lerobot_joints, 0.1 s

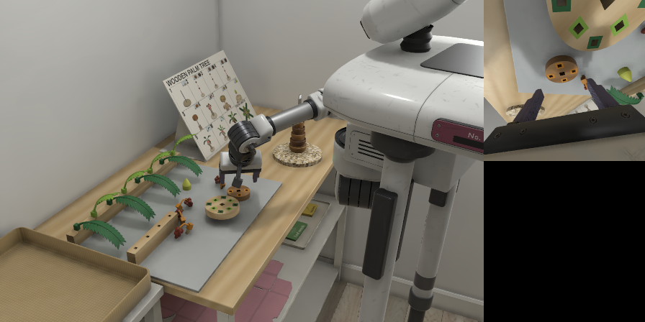R joints 68 102 -92 137 -114 92 -67, 658 -79 66, 40 -36 -84, 68 73 1, 84. Torso joints 560. Base. Camera -159 865 774, 57 -68 -46, -76 -64 -1
{"j1.pos": 68.2, "j2.pos": 101.8, "j3.pos": -92.1, "j4.pos": 137.0, "j5.pos": -113.6, "j6.pos": 92.2, "j7.pos": -66.6, "grip.pos": 76, "t1.pos": 560.2, "forward.pos": 0.0, "left.pos": 0.0, "turn_left.pos": 0.0}

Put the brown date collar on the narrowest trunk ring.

{"j1.pos": 67.7, "j2.pos": 101.2, "j3.pos": -93.8, "j4.pos": 136.9, "j5.pos": -115.1, "j6.pos": 91.8, "j7.pos": -66.0, "grip.pos": 76, "t1.pos": 560.2, "forward.pos": 0.0, "left.pos": 0.0, "turn_left.pos": 0.0}
